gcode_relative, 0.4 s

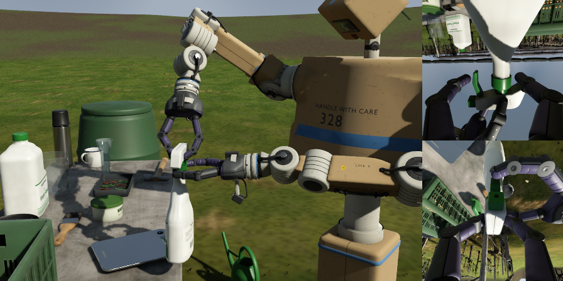R 499 -252 1185, 44 25 -86, -49 87 0, 17, tips 0 -15 145, 0 18 146. L 484 -250 1145, 49 -87 -9, 87 49 0, 71, tips 0 44 146, 0 -44 146. Camera 1177 439 1434, -74 -64 -22, -66 75 -1

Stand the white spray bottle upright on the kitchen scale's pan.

T1 G91 G1 X0.3 Y-6.2 Z-0.1 A0.0 B0.0 C0.0 S2.0
T2 G91 G1 X-28.1 Y48.8 Z4.6 A0.0 B0.0 C0.0 S85.1
T2 M100 (thumb) 0.0 1.4 0.1
T2 M100 (index) 0.0 -1.8 0.0
